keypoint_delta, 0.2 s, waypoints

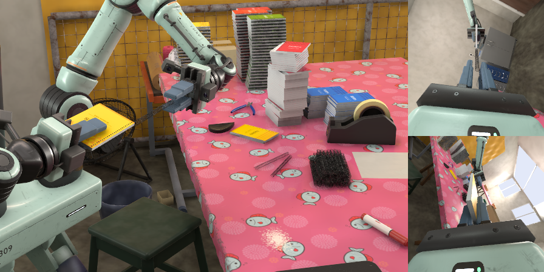R -196 381 962, 51 4 86, 32 -94 -14, 9. L -73 392 1140, -44 0 -90, -15 99 7, 18. Camera 712, -1 38 92, 100 2 0

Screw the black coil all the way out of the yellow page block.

R500500500503491499497508502 L499500499520497491480503511
